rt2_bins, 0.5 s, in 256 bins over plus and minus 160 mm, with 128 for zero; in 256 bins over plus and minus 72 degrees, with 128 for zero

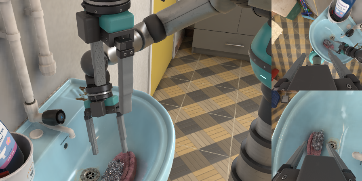R 407 -186 809, 9 45 -89, 76 -61 -23, 70. L 461 -38 1099, 0 0 -100, 0 -100 0, 80. Camera 628 317 1365, -42 -71 -56, -86 51 0

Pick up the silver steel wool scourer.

0 129 133 99 128 128 129 32 128 128 128 128 128 128 0
